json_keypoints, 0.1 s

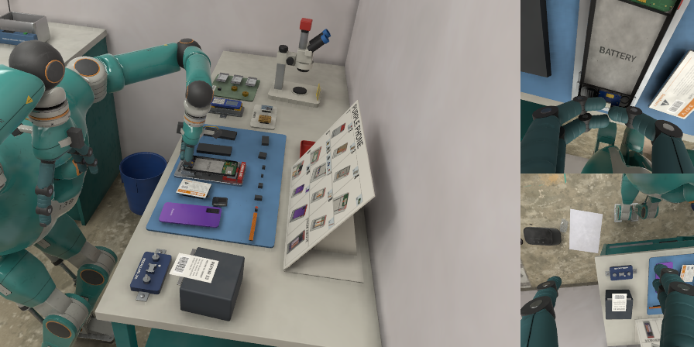R 308 -251 275, 0 0 -100, 0 100 0, 126, tips 0 -75 146, 12 74 147, -12 74 147. L 384 200 38, -18 2 -98, 25 -97 -7, 0, tips 0 10 129, 12 -10 131, -12 -5 129. Base. Camera 694 -777 782, -7 79 -60, 98 15 9
{"right": {"points": [307.6, -251.4, 395.1, 307.4, -324.3, 275.0, 307.7, -178.2, 275.2], "thumb": [0.0, -74.9, 145.6], "index": [11.5, 73.6, 146.7], "middle": [-11.5, 73.6, 146.7]}, "left": {"points": [406.2, 197.2, 155.7, 386.6, 190.0, 37.2, 381.6, 209.4, 38.5], "thumb": [0.0, 10.0, 129.5], "index": [11.5, -9.9, 131.4], "middle": [-11.5, -4.5, 129.1]}, "base": [0.0, 0.0, 0.000]}

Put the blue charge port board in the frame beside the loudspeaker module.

{"left": {"points": [406.2, 197.2, 152.7, 386.6, 190.1, 34.1, 381.6, 209.4, 35.4], "thumb": [0.0, 6.7, 127.5], "index": [11.5, -5.5, 129.1], "middle": [-11.5, -4.4, 129.1]}}
